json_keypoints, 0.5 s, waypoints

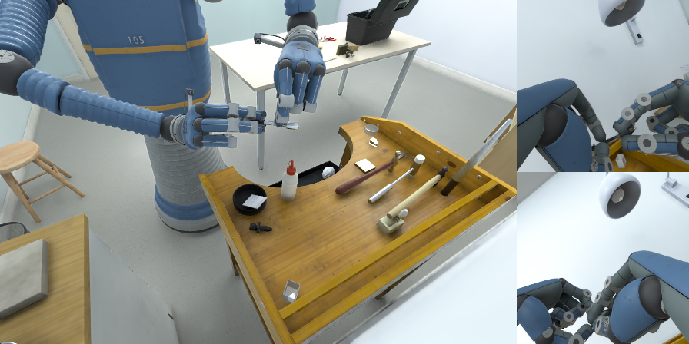R 636 394 499, 21 98 0, 76 -16 63, 0, tips 26 62 197, 42 89 200, 11 88 199, -19 68 90. L 653 453 496, 54 -23 -81, -82 4 -56, 0, tips 30 -58 176, 33 -89 179, 11 -72 101, -19 -69 90. Camera 1114 358 826, -69 6 -72, 10 100 -1
{"right": {"points": [611.1, 276.4, 499.6, 628.6, 395.4, 492.9, 643.8, 392.2, 505.5], "thumb": [26.4, 62.3, 197.3], "index": [42.2, 88.5, 199.7], "middle": [10.6, 87.7, 198.8], "ring": [-18.6, 68.5, 90.2]}, "left": {"points": [588.3, 480.6, 593.5, 645.1, 453.7, 490.8, 661.6, 452.9, 502.1], "thumb": [30.1, -58.4, 176.3], "index": [32.9, -89.2, 179.2], "middle": [10.9, -71.7, 100.9], "ring": [-18.6, -68.7, 90.1]}}

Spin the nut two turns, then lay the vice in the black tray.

{"right": {"points": [612.9, 275.8, 498.2, 640.7, 392.6, 488.3, 635.6, 393.7, 507.6], "thumb": [27.3, 69.1, 195.6], "index": [41.0, 84.1, 198.2], "middle": [10.8, 85.9, 198.1], "ring": [-18.6, 68.3, 90.2]}, "left": {"points": [588.5, 481.3, 593.0, 645.4, 454.2, 490.4, 661.9, 453.4, 501.7], "thumb": [32.1, -67.5, 172.3], "index": [34.9, -78.2, 172.3], "middle": [10.9, -71.8, 100.9], "ring": [-18.6, -68.3, 90.4]}}
